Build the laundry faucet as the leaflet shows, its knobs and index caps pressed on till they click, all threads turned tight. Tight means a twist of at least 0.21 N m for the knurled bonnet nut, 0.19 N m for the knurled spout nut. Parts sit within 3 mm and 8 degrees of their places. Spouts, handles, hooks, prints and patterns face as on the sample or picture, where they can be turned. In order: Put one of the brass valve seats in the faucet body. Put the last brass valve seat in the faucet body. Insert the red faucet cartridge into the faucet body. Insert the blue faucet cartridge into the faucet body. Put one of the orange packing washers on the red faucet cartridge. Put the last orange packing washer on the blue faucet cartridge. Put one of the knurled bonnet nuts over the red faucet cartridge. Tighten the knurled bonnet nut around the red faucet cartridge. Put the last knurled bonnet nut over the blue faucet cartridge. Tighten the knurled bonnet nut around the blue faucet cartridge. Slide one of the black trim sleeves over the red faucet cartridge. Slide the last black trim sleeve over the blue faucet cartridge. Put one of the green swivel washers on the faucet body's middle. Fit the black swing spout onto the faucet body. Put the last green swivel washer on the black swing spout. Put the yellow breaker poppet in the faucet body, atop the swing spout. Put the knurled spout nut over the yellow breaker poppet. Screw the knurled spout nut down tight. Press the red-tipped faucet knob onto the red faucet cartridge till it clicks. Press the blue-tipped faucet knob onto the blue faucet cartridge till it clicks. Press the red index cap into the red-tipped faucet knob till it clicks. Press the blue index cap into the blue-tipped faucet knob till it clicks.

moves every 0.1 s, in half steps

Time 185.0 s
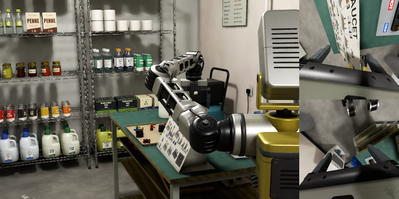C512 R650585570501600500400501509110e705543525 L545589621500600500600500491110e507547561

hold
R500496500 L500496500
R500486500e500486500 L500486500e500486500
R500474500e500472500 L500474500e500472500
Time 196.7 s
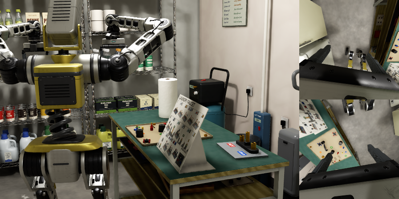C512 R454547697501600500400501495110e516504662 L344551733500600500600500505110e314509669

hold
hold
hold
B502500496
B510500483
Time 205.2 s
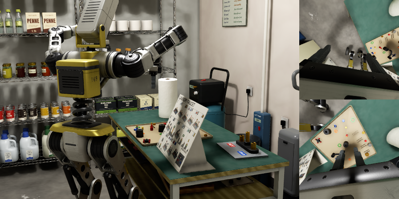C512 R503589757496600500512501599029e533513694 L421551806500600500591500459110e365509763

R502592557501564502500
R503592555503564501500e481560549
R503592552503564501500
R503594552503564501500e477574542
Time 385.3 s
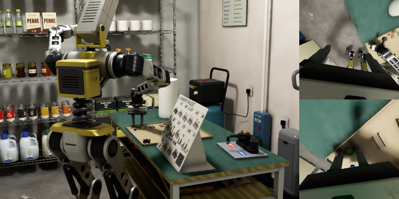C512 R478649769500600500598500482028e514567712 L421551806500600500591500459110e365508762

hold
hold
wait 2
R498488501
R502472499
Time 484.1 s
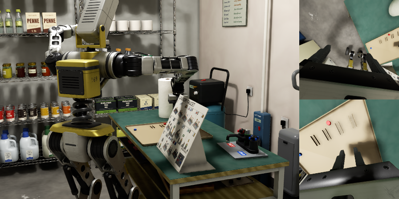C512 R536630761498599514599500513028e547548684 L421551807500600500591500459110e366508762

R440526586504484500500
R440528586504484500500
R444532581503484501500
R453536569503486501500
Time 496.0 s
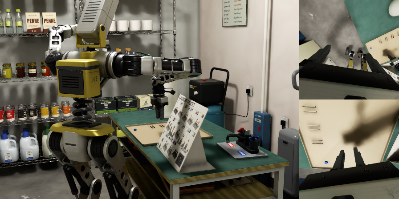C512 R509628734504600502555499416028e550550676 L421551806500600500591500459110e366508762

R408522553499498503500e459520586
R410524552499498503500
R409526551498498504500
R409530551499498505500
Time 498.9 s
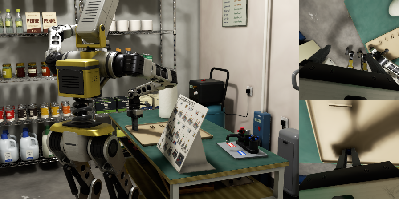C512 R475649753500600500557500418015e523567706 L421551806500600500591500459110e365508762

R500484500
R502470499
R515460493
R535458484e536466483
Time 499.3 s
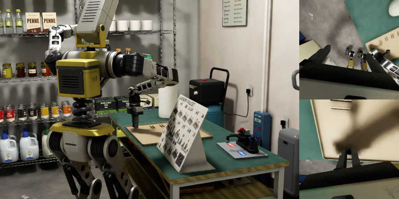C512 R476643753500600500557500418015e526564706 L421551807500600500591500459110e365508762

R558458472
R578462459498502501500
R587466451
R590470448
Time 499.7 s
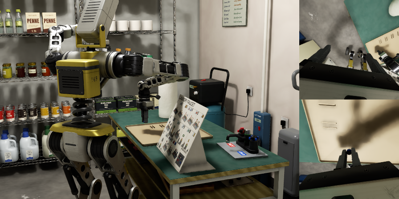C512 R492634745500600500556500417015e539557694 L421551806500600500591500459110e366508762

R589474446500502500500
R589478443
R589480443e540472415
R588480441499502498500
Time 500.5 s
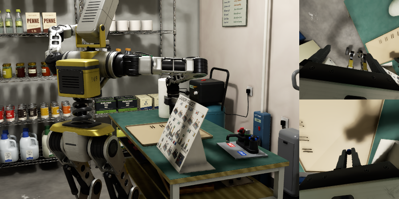C512 R532625719500600500554500416015e555548655 L421551806500600500591500459110e365508762

R587486435
R585486436
R585488436497502499500
R586488434
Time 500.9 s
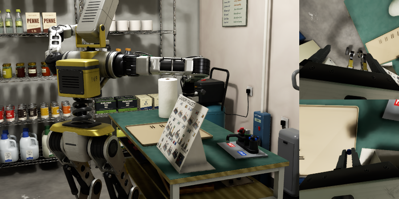C512 R551622705500600500553500415015e554546636 L421551806500600500591500459110e365508762

R583488433500502500500
R583490433
R583492433
R584492430499502498500
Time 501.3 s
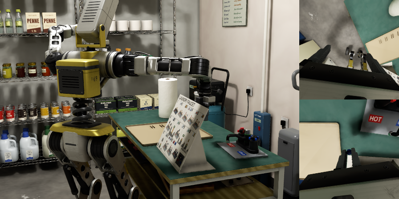C512 R570620691499600500552501415015e551545624 L421551806500600500591500459110e365508762

R583492428
R581492429
R581494429500502500500
R581498429
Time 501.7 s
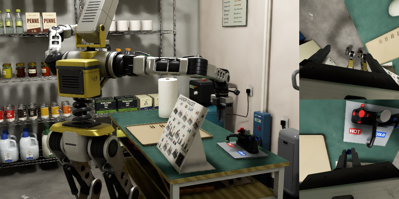C512 R588618675499600500551500414015e548544618 L421551806500600500591500459110e365508762

R580498428499502498500
R579500426
R578504424
R575508426
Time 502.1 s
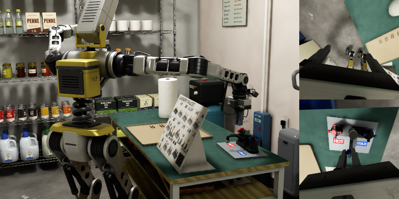C512 R606618659499600500550500414015e549544620 L421551806500600500591500459110e365508762

R564514433499502498500
R553520442
R535524462
R517526482
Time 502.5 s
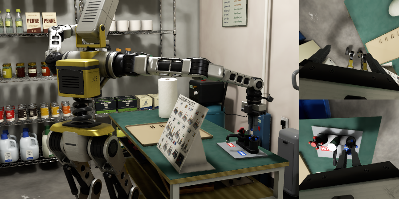C512 R618622647500600500549500413015e552547627 L421551806500600500591500459110e365508762

R506520494
R501512497
R500506500
R500504500e502494503
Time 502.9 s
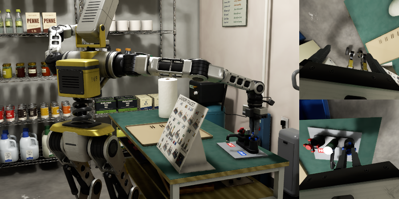C512 R618626646500600500550500413015e552548629 L421551806500600500591500459110e365508762

hold
hold
hold
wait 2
R500506500
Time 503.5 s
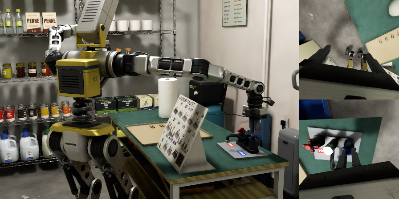C512 R618626646500600500550500413015e552547630 L421551806500600500591500459110e365508762

R499512498
R500512500
R500510500
hold
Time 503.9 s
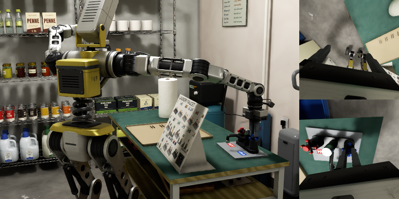C512 R618628646500600500549500413015e552548631 L421551806500600500591500459110e365507762

hold
hold
R500510500
R500516500
R500522500
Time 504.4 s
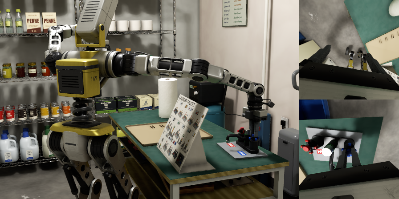C512 R618628646500600500549500413015e553548631 L421551807500600500591500459110e365507762

R500528500
R500532500
R500534500
hold
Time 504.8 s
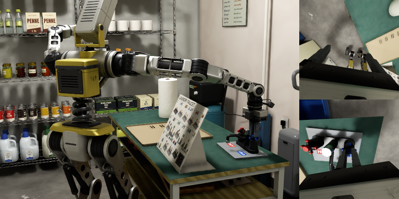C512 R618628646500600500549500413015e553549632 L420551807501600500591499459110e365507762

hold
R500526500
R500518500
R500510500
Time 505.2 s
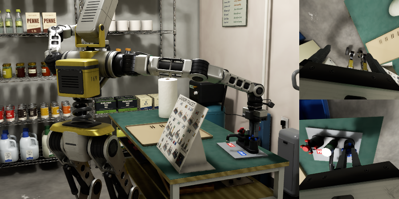C512 R618628646500600500549500413015e553549631 L421551807500600500591500459110e365508762

R500504500
R500500500500500500500
R500498500
hold
hold
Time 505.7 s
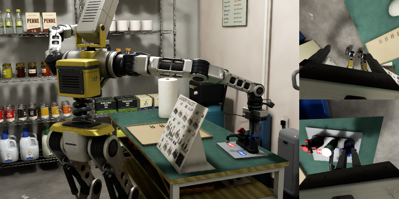C512 R618628646500600500549500413015e552548630 L421551806500600500591500459110e365508762

R500498500500500500510
hold
hold
hold
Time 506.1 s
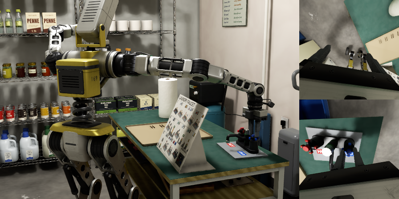C512 R618628646500600500549500413025e552548630 L421551806500600500591500459110e365507762

R500494500
R500482500
R498466501500500500540
R495448503500500500540
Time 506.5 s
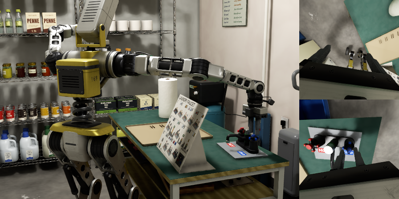C512 R618624646500600500549500413043e552546628 L421551806500600500591500459110e365507762

R479440515500500500527
R458444530
R440458544
R429476553e477502458
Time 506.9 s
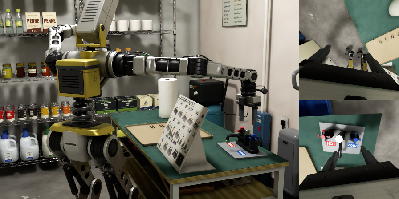C512 R610612652501600500549500413070e548543617 L421551806500600500591500459110e365507762

R429488553e481506469
R439490546e486504481
R452492536e491500489
R465498524e494500494
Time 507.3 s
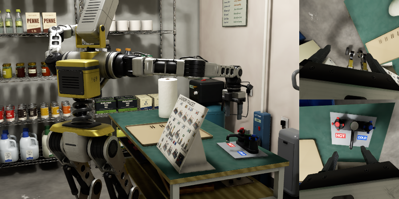C512 R596609662501600500549499413070e545544612 L421550806500600500591500459110e366508762

R481500514e498502497
hold
hold
R500500500
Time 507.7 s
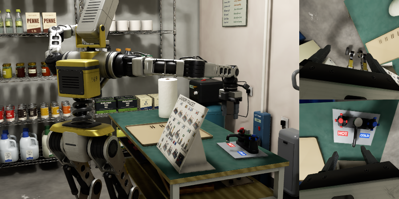C512 R594609664500600500549500413070e545545611 L421551807500600500591500459110e366508762

hold
hold
hold
hold
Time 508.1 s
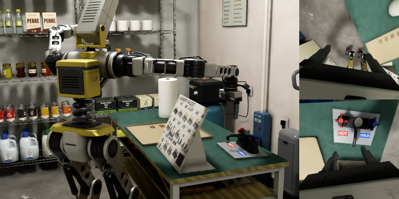C512 R594609664500600500549500413070e545545611 L421551806500600500591500459110e366508762

hold
hold
hold
hold
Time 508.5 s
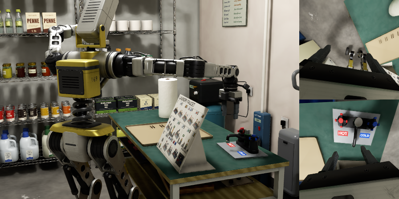C512 R594609664500600500549500413070e545545611 L421551806500600500591500459110e366508762

done
